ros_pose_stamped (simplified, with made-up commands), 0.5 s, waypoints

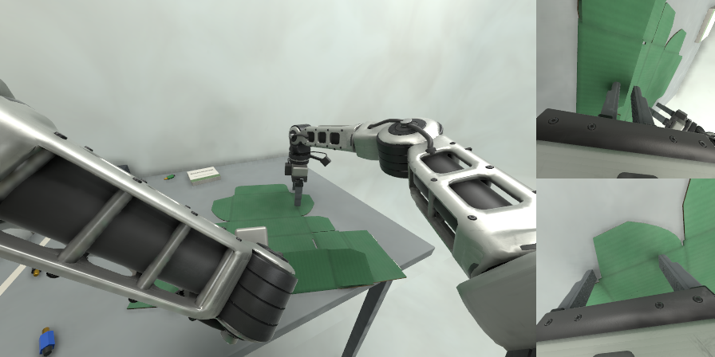R 572 -358 25, -3 2 -100, -87 48 4, 100. L 361 -115 53, 68 -21 -70, 67 -21 71, 19. Base. Head -25 27. Camera 122 -38 358, 81 -38 -45, -42 -91 0
right_pose: {position: {x: 0.5719, y: -0.3584, z: 0.0249}, orientation: {x: 0.507, y: -0.861, z: -0.017, w: 0.009}}
right_gripper: {position: 0.0995}
left_pose: {position: {x: 0.3607, y: -0.1150, z: 0.0531}, orientation: {x: 0.742, y: 0.547, z: 0.229, w: 0.313}}
left_gripper: {position: 0.0192}
base: {forward: 0.0000, left: 0.0000, turn_left: 0.000}
head: {pan: -0.436, tilt: 0.464}

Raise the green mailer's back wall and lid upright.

right_pose: {position: {x: 0.5592, y: -0.3583, z: 0.0121}, orientation: {x: 0.504, y: -0.864, z: -0.017, w: 0.009}}
left_pose: {position: {x: 0.3605, y: -0.1143, z: 0.0466}, orientation: {x: 0.745, y: 0.547, z: 0.227, w: 0.308}}
left_gripper: {position: 0.0208}
base: {forward: 0.0001, left: 0.0000, turn_left: 0.000}
